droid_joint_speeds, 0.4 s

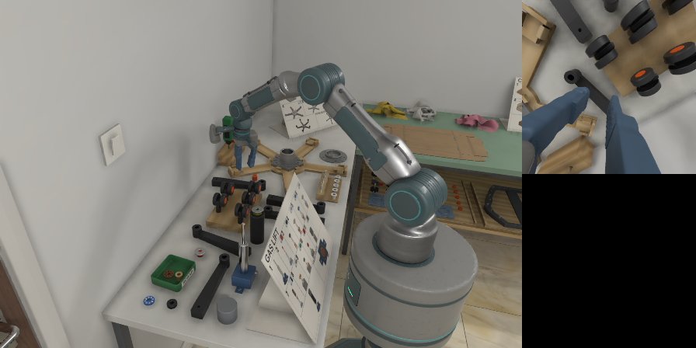R joints 45 51 72 0 53 24, 527 -490 136, 5 -5 -100, 93 37 3, 33. Torso joints 164. Base. Camera 446 853 908, 0 -86 -52, -100 -1 1

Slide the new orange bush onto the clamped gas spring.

[0.27, 0.40, -0.57, 0.00, 0.15, 0.01, 0.64, 0.000, 0.000, 0.000, 0.000]
